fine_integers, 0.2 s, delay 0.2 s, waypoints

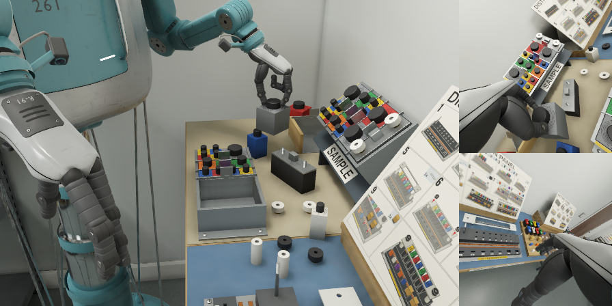R 508 -253 272, 0 0 -100, 100 0 0, 96, tips 15 -12 123, 21 106 124, 4 106 125. L 301 389 175, -1 0 -100, -91 -42 1, 17, tips 15 -25 124, 15 -69 125, 7 -44 63. Base. Camera 814 -390 512, -57 68 -46, 77 64 -1
50763,-25314,27231,22206,22209,-12,9600,1501,-1199,12308,2122,10562,12426,404,10631,12533,30091,38869,17484,26427,-16925,-89,1700,1499,-2457,12418,1490,-6878,12481,669,-4435,6333,0,0,0

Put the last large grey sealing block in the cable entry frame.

50748,-25341,27230,22210,22215,0,9600,1500,-1198,12309,2123,10560,12426,403,10630,12534,32841,28720,17572,23699,-20532,-32,202,1720,-4818,11715,1821,-4713,11796,670,-4437,6322,-4,-8,2
